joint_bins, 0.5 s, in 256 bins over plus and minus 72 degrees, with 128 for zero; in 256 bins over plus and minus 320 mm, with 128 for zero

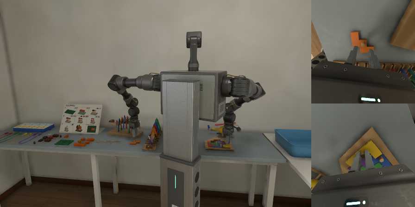R joints 82 8 -126 84 -52 -5 -97, 496 -113 788, 0 0 -100, -99 11 0, 13. L joints 74 96 -125 109 -41 -13 20, 196 594 813, 0 0 -100, 97 23 0, 33. Torso joints 804. Base. Camera -1116 -506 1450, 81 54 -21, 55 -83 -2

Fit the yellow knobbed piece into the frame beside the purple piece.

128 128 128 128 128 128 128 0 128 128 128 128 128 128 128 75 128 128 128 128
